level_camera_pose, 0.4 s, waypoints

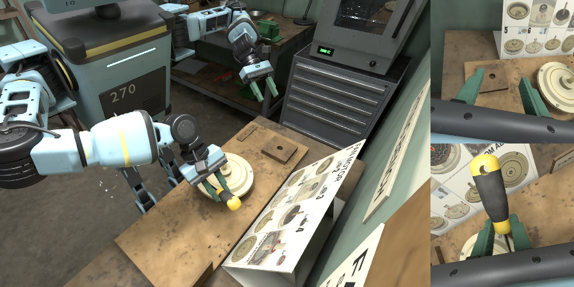R 4 533 361, 45 85 -28, -79 23 -57, 25. L 181 467 729, 40 57 -72, -87 -1 -49, 56. Base. Camera 694, -1 69 72, 100 2 0
R501633340545585472421523443025 L545617432540557428413499451056 B500500500

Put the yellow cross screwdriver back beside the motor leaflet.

R503638335526593474404523487000
